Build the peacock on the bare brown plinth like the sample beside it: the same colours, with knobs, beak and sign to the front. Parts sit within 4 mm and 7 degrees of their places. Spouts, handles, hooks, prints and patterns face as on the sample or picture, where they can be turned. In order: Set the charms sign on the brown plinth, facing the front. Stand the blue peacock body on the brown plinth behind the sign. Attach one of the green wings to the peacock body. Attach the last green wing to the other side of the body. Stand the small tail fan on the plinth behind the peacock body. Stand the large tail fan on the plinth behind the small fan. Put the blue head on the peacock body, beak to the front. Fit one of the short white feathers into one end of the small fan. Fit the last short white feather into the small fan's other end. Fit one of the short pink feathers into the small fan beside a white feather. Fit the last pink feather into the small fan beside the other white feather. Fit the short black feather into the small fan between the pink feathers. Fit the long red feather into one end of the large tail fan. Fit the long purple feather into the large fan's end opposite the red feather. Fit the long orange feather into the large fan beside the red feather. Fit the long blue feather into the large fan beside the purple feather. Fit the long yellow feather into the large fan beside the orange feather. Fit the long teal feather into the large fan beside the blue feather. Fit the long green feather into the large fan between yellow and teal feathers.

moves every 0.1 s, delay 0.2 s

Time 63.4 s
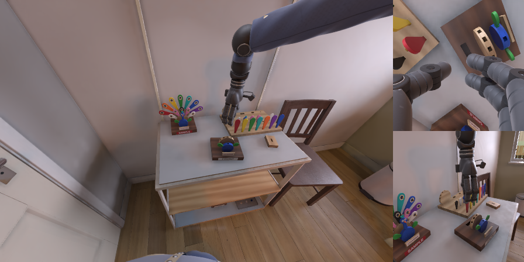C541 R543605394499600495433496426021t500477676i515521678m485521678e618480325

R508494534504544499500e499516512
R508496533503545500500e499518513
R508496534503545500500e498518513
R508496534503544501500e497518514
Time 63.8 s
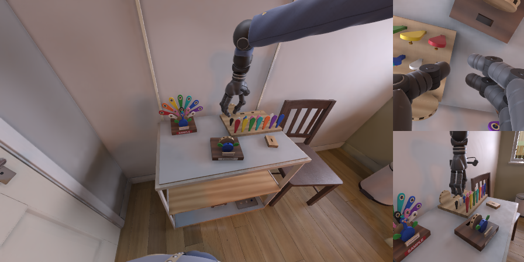C541 R547603409498600500402498480022t500477676i515522678m485522678e618486330

R508496535503544501500e496519514
R508497536503544502500e495519514
R509499536503544502500e493520515
R508500537503542502500e487511513
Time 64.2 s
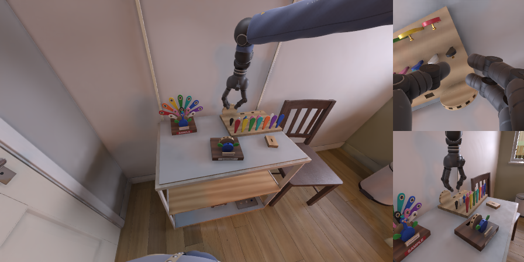C541 R550602422498600503407497536022t500477676i515522678m485522678e617491334

R508502537503539503500e483508513
R507504534503534503500e486513514
R507508530502529502500
R505511524502522502500
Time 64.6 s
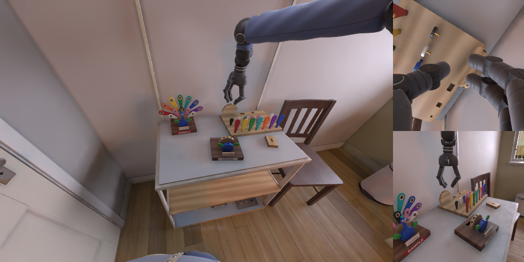C541 R554602440498600507450493586022t500477676i515522678m485522678e610497340

R502513516502516501500
R500511508502510501500
R499508503501506500500
R499504500501503500500
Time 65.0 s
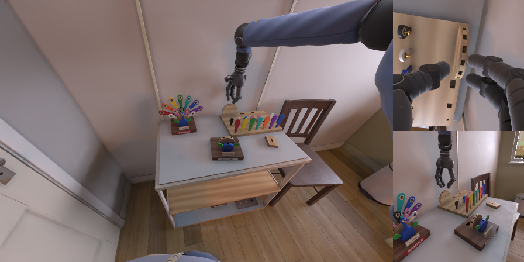C542 R556607449498600509476491597022t500477676i515522678m485522678e608503344

hold
hold
hold
R498504500500499500500
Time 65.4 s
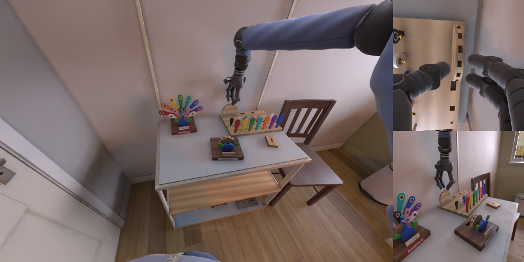C541 R556610450498599510482490598022t500477676i515522678m485522678e609505344

R497510501
R498515502
R498515501
R499513501499500500500e494509506
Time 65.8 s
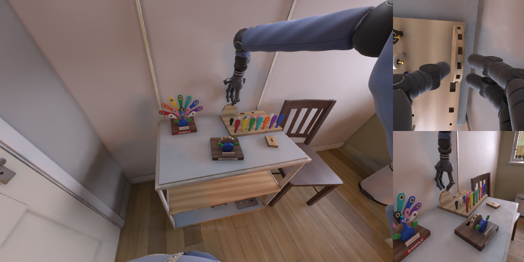C541 R556613450498599510481489598022t500477676i515521678m485521678e609508345

R499509501t500503501i500496500m500497501
R498503502497500500500t500504500i500495500m500496500
R499501501495500499500t500505500i500495500m500496500
R498499501494500499500t500505500i500495500m500495500
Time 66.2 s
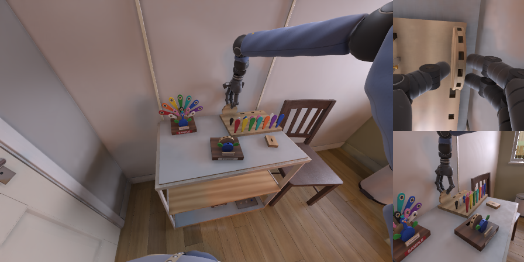C541 R556617451497599511481489598020t500477677i515520678m485520678e609509346

R499499501494500498500t500501500i500499500m500501500
Rt500506498i500497499m500498499
Rt500512495i500493497m500494497
Rt500517492i500490495m500491496
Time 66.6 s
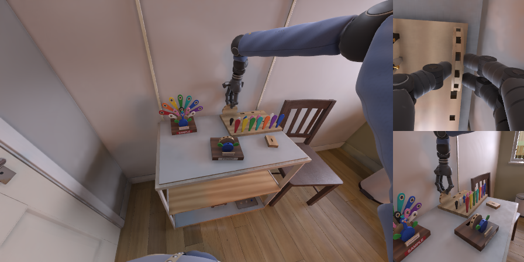C541 R556617451499600505481495598012t500480677i515514678m485514678e604509349

Rt500516493
R499498500t500517493i500489495m500490496
R498493500i500489496
R498487500498499500500
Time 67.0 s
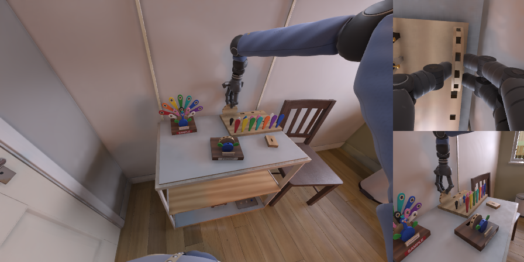C541 R556617451499600505481495598009t500482676i515513678m485513677e604509349

R498478500498497500500
R498470497498493499500
R495466487499483498500e492476493
R492467474499471498500e501470486
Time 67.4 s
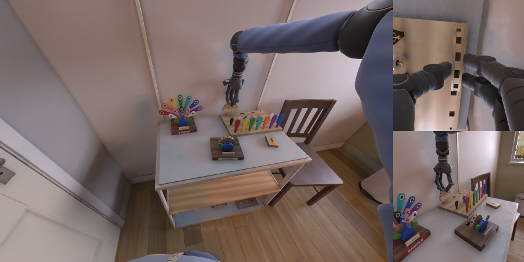C542 R556611450498600504476496597009t500481677i515513678m485513678e602506347

R490471464499462498500e507469482
R489478459498457499500e509471481
R488483460498454499500e508473482
R488487462499453499500e506474482
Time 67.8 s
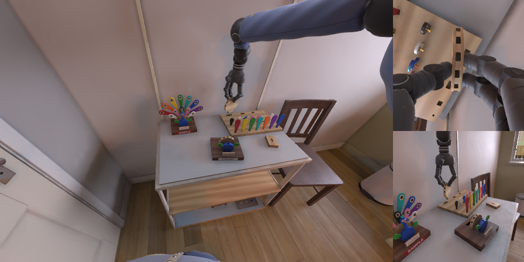C541 R552600438499600503433498574009t500482676i515513678m485514678e606492340

R489490463499453499500
R489491463498454499500
R489492464498454499500
R489494464498454499500e501480485
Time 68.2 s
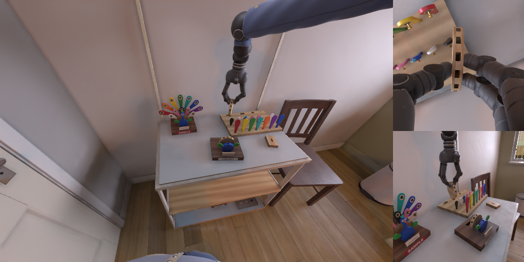C541 R549596424499600502403499524009t500482676i515513678m485514678e608483333

R489496464498454500500e500480484
R489497464498454500500e506489488
R489499463498454500500e512498491
R489503463498455501500e510497491
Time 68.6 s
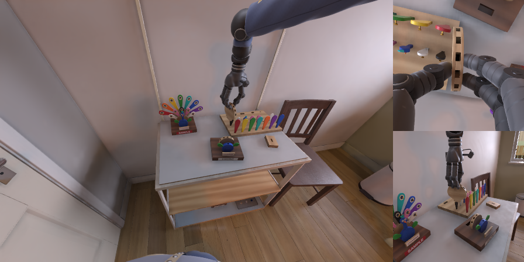C541 R544594408500600499413500451009t500482676i515513678m485514678e610473324

R489508462498456501500e505493491
R488511464498458501500e502493493
R490517468499463500500e502498497
R492521474499469501500e501502501
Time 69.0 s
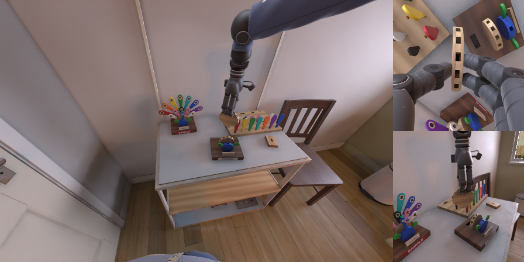C541 R540597394500600497452498412009t500482676i515513678m485514678e613471321

R495522482499476501500e502507506
R497520490499482501500e506515510
R498516495499488500500e508520512
R498511497499493500500e508518510
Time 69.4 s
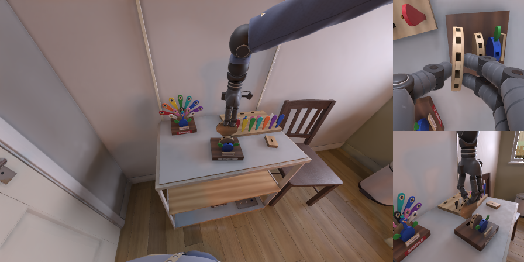C541 R538607385500600496495496400009t500482676i515513678m485514678e614472322

R498504499500497500500
hold
hold
hold
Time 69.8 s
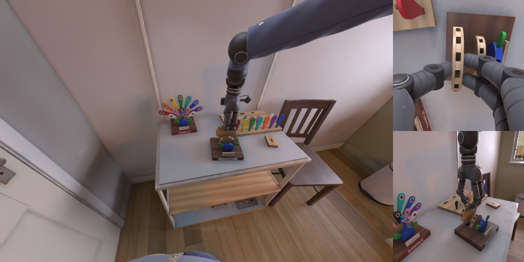C541 R538610384500600496502496400009t500482676i515513678m485514678e616476324

R499500499
R500501498499501500500
R500501498498501501500
R500500498
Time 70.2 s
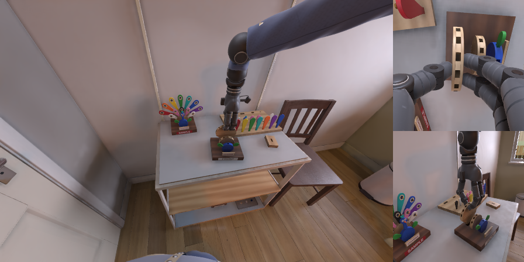C541 R538611384500600495501495400009t500482676i515513678m485514678e616477324

R499501498499500500500
R499501499
R498502500
R499502500
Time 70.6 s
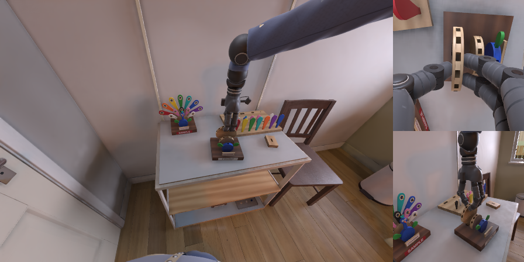C541 R538612383499600493501493400009t500482676i515513678m485514678e616478325

R499502499
R499502499
hold
R499500499
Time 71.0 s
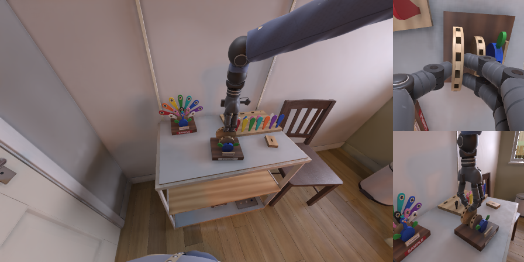C541 R538613383499600493501493400009t500482676i515513678m485514678e616478325

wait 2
R499502499t500524489i500483492m500483492
R499505499t500530484i500477489m500478489
R499507499t500530484m500477489
R499507499t500530484i500477489
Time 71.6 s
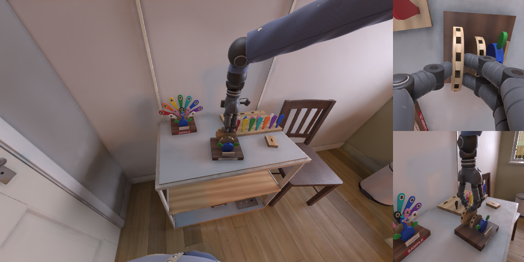C541 R538614384499600493501493400008t500482676i515513678m485513677e616479326

R499507499
R499506499
R499504499
hold
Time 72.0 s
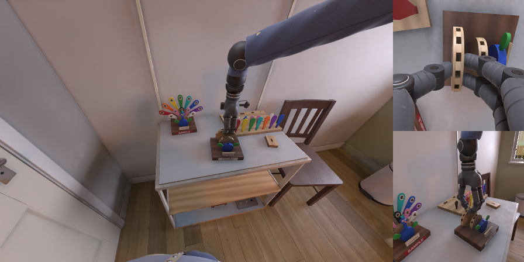C541 R538617384499600493501493400008t500483676i515513678m485513677e616481327

hold
R499502499t500516493i500488495m500488495
R499500499t500499500i500499500m500499500
R499499499t500499500i500501500m500501500
Rt500498500i500502500m500502500
Rt500498500i500503500m500503500
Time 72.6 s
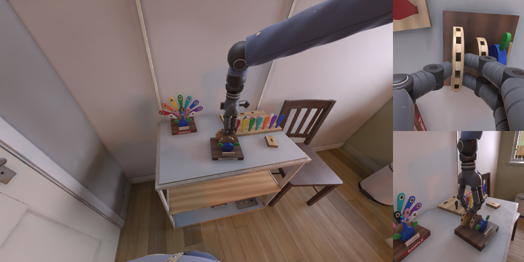C541 R538616384499600493501493400012t500480676i515515678m485515678e616481327

R499498499
hold
R499496499i500503500m500502500
R499492500t500501500m500502500
R500485501500501500500m500502500
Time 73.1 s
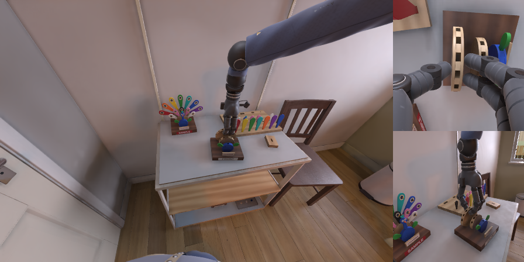C541 R538616383499600493501493400017t500479676i515518678m485518678e616481327

R501476502500507500500t500500501e502491492
R503470505500514499500t500499500e502490491
R510472514500525498500e503496495
R517480522499535498500e504504500
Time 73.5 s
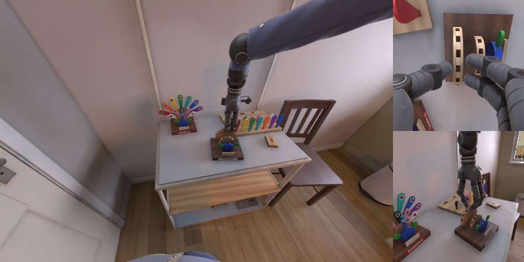C541 R539610384499600493494493400018t500479677i515520678m485519678e617478325

R521489525499541497500e505510505
R521495525499543496500e504513508
R520497524499543496500e503515510
R519499522499543496500e503516510
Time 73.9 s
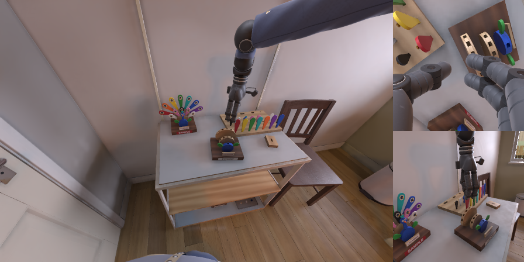C541 R546602393499600492446493416019t500478676i515520678m485519678e619478323

R518500521500544495500e503516510
R517500520500544495500e502516510
R517501520500544495500e501517511
R518502520500544495500e498514510
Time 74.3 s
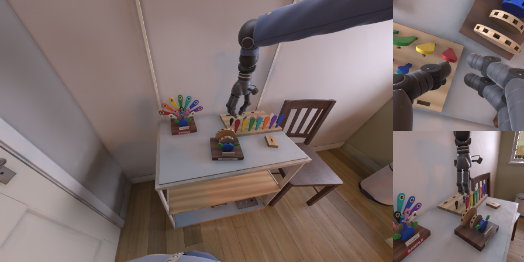C541 R554603403500600491407497464019t500478676i515520678m485519678e620484327

R518503520500543495500e492505508
R517503520500543495500e491505509
R517503521500544495500e494511511
R519506521500543495500e492509511
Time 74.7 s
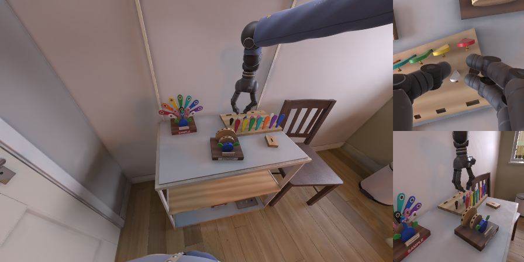C541 R562604412501599490403503526019t500478676i515520678m485519678e619488330

R520507521500541495500e491509511
R518508519501538495500e494514512
R516511517501534495500e498520512
R514512514501529496500
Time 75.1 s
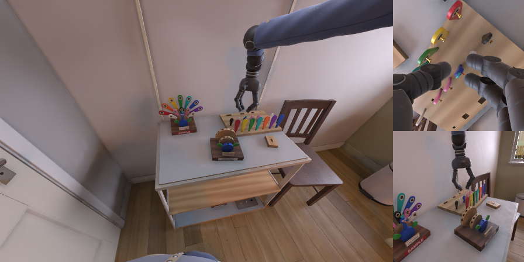C541 R571608422501599488442510580019t500478676i515520678m485519678e616492335

R510514510500523497500
R507515506500518497500
R504513502501512498500
R501509500501508499500
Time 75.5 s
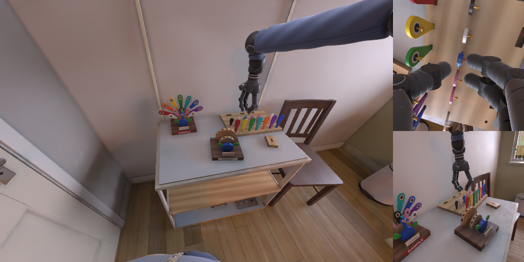C541 R576613427502599487471513595019t500478676i515520678m485519678e616498338

hold
hold
hold
hold
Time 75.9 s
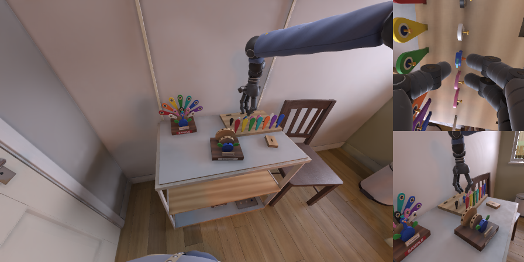C541 R576617427502599488481512597019t500478676i515520678m485519678e617502339

R499504499
R499510498
R499515497
R499515497e498509506
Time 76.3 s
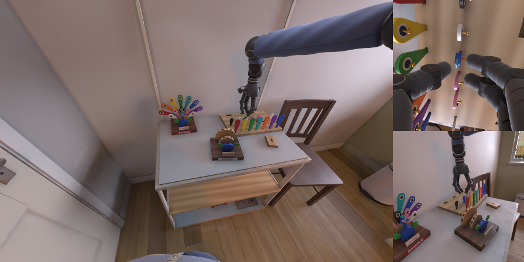C541 R577619427502599488481512597019t500478676i515520678m485519678e618503339

R499515497499501499500
R499513498
R499511498500500500500
R500507498t500504500i500496500m500497500
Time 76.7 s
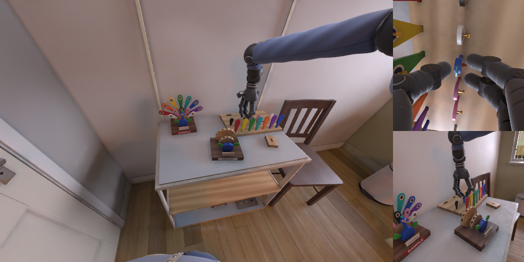C541 R576626426503599487482514597019t500478676i515520678m485519678e617506341

R500502498503500500500i500495500m500496500
R499499498504500501500t500504500i500495500m500496500
R499498498505500501500t500504500i500495500m500496500
R499498499505500501500t500504500i500495500m500496500
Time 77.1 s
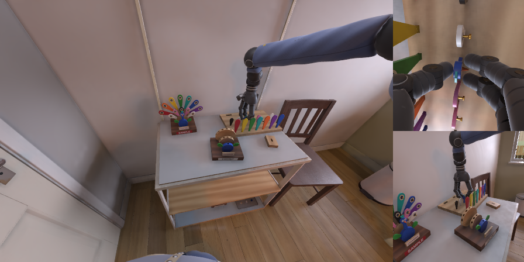C542 R577628426502599489481511598012t500482676i515516678m485517678e619507340

Rt500504500i500495500m500496500
Rt500502499i500498499m500499499
Rt500508496i500494497m500494497
Rt500513494i500490495m500490496
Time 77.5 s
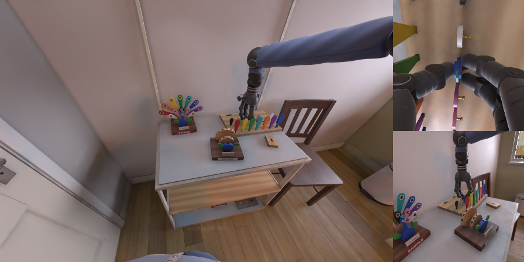C541 R576628426501600494481506598007t500484677i515512679m485514678e624507338

R499497499t500514494i500489495m500489496
R499492498t500514494i500489495m500489496
R499486498
R499477499500497500500
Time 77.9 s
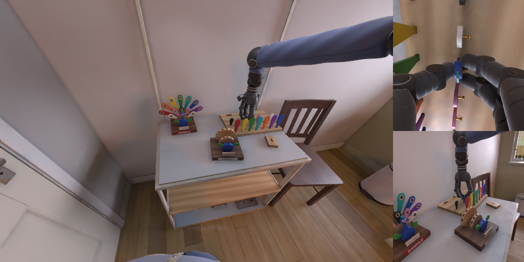C541 R576627426501600494481506598004t500486676i515512678m485513677e624507337

R498470498500492500500e494484496
R495461494500482500500e493474491
R492456488500471501500e493468487
R487456480500462501500e495466483
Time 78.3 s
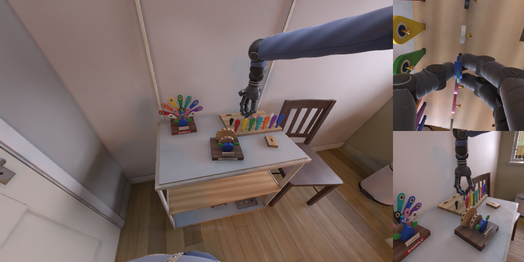C542 R576616425501600495469506595004t500486676i515512678m485513677e623499334

R482460474500457501500e497467481
R479468470500454501500e498470481
R477476468500453501500e498473481
R477484466499453501500e499477483
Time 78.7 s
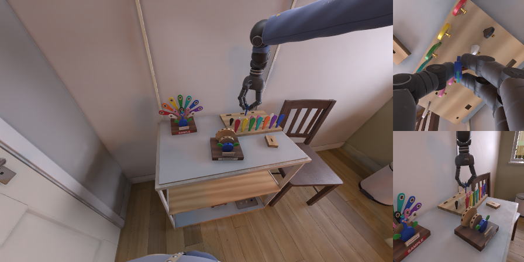C541 R570600415502600497421503561004t500486676i515512678m485513677e623484326

R477487466499454501500e499479484
R477491466499454501500e498481485
R476495466499454501500e498484486
R476497466499454501500e506496492
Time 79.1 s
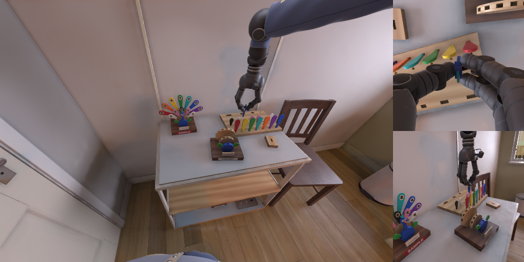C541 R561594402502600498400502498004t500486676i515512678m485513677e622474318

R476499466499454501500e509501495
R476502464499453500500
R475503463499453500500
R473505462499455500500
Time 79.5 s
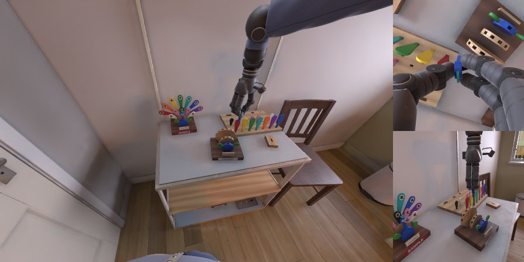C541 R552594389502600499418501443004t500486676i515512678m485513677e624472315

R474508462499458500500e495492495
R477511465499463500500e494493497
R480513470499469500500e495497501
R485515477499477500500e498502505
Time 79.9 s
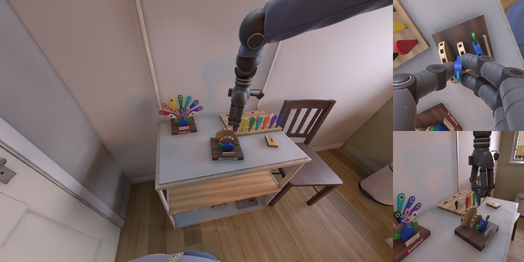C541 R542597374503600500468501405004t500486676i515512678m485513677e622468312

R490516484499484500500e499506507
R494514492499490501500e501507507
R497510496500494500500e502506505
R499504499500497500500e502504503
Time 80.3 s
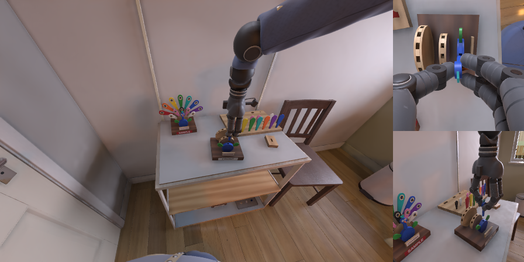C541 R537604365503600500498500400004t500486676i515512678m485513677e619467313

hold
R499498499
hold
hold
hold
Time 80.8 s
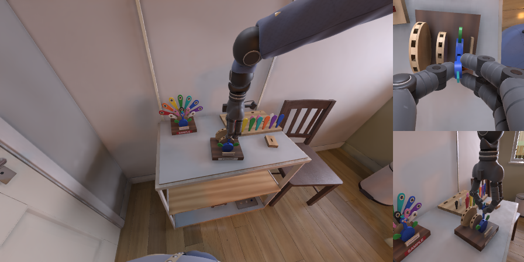C541 R537606365503600500502500400004t500486676i515512678m485513677e619468315

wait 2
R499500499501503500500
R499502499501506500500
R499502499501507500500
R498502500501506499500
R498502500501504499500
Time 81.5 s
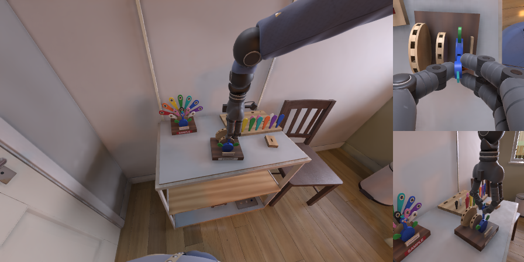C541 R537607365502600501498501400004t500486676i515512678m485513677e619469315

R499502499
R500502499
R500502499
R499503499
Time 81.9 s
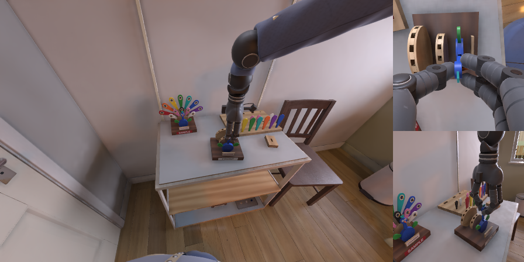C541 R537608365503600502492502400004t500486676i515512678m485513677e619470316

R498503499
hold
R499500499
hold
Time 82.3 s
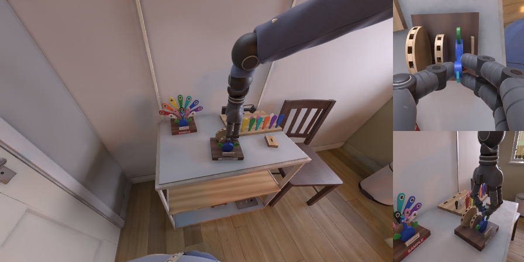C541 R537609365503600501492502400004t500486676i515511678m485513677e619470317

hold
R500502499500500501500
R501505499501501502500
R501507499501501502500
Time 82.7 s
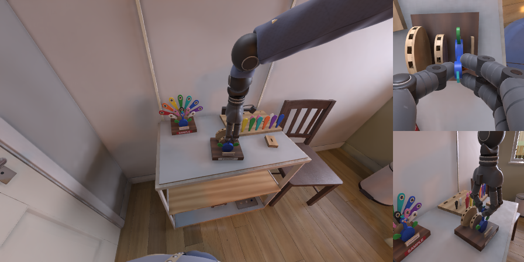C541 R537610365503600501492502400004t500486676i515511677m485513677e619471317

R501507499501501502500
R500507499
R499506499
hold
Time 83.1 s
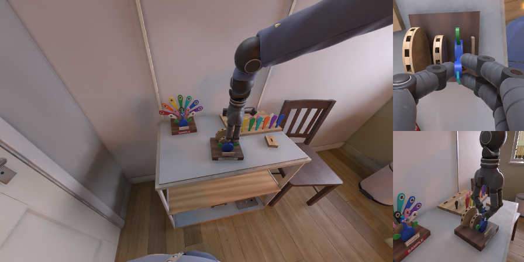C541 R538612365500600502491502400004t500486676i515511677m485513677e623473317

R499502500
hold
hold
R499500499t500509496i500492497m500493497
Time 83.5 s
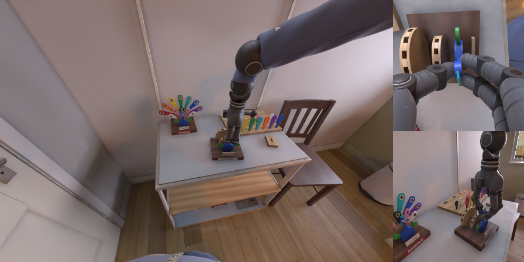C541 R538613365500600502491502400002t500486675i515511677m485512677e623474318

R499499499t500503499i500497499m500498499
Rt500499500i500501500m500501500
R499499500t500498500i500502500m500502500
Rt500497500i500503500m500503500
R499498499t500497500i500504500m500504500
R499498499e501499499
